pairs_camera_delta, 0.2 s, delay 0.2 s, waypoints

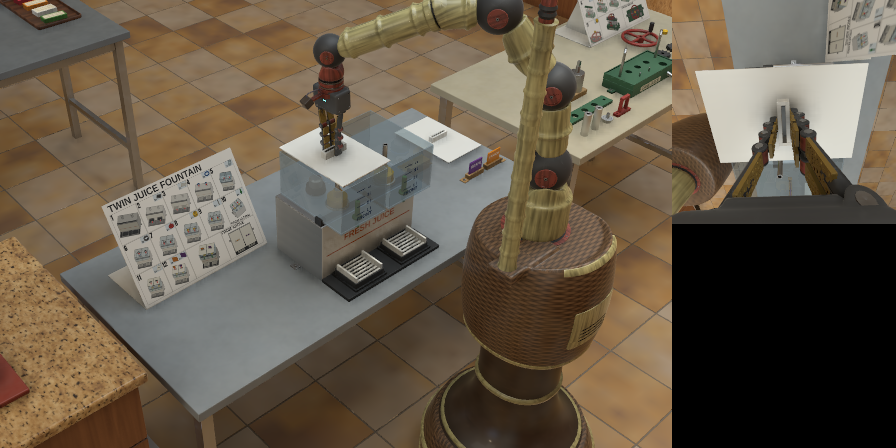R -6 -204 2303, 3 78 62, -67 -45 59, 18. Base. Camera 1616, 1 -79 -61

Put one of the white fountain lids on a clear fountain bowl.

position x=-6 y=+5 z=+4 rotation rx=+0.0 ry=+0.0 rz=+0.0 grip=-8 | base forward=+0 left=-1 turn_left=+0.0
